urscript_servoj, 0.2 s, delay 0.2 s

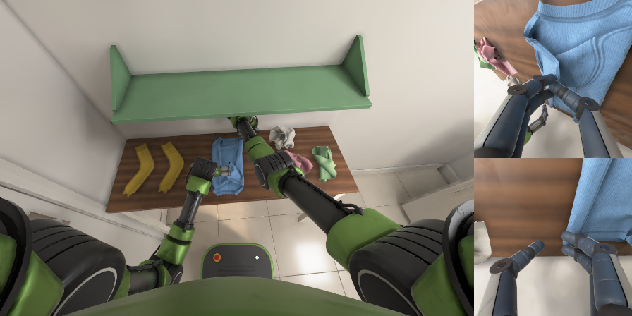R joints -21 45 41 -41 -89 -74, 715 -57 848, 14 1 -99, -17 99 -1, 27, tips 0 -22 145, 12 22 146, -12 21 146. L joints -20 -7 119 -16 -91 -70, 481 54 870, 37 -53 -77, 19 85 -49, 0, tips 0 3 146, 12 -5 148, -12 -1 147. Torso joints 621. Base. Camera 103 1 1612, 52 0 -85, 0 -100 0
servoj([-0.3721, 0.7939, 0.7219, -0.7178, -1.5553, -1.2930]) # right
rq_move(201) # right
set_thumb([0.000, -0.022, 0.145]) # right
set_index([0.012, 0.022, 0.146]) # right
set_middle([-0.012, 0.021, 0.146]) # right
servoj([-0.3473, -0.1285, 2.0746, -0.2740, -1.5890, -1.2151]) # left
rq_move(255) # left
set_thumb([0.000, 0.003, 0.146]) # left
set_index([0.012, -0.005, 0.148]) # left
set_middle([-0.012, -0.001, 0.147]) # left
set_torso([0.621])
set_base([0.000, 0.000, 0.0000])

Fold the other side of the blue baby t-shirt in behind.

servoj([-0.3714, 0.7864, 0.7782, -0.7179, -1.5922, -1.3252]) # right
rq_move(202) # right
set_thumb([0.000, -0.023, 0.146]) # right
set_index([0.012, 0.022, 0.147]) # right
servoj([-0.3461, -0.1173, 2.1080, -0.2738, -1.6318, -1.2282]) # left
set_thumb([0.000, -0.009, 0.140]) # left
set_index([0.012, 0.008, 0.142]) # left
set_middle([-0.012, 0.008, 0.142]) # left
set_torso([0.608])
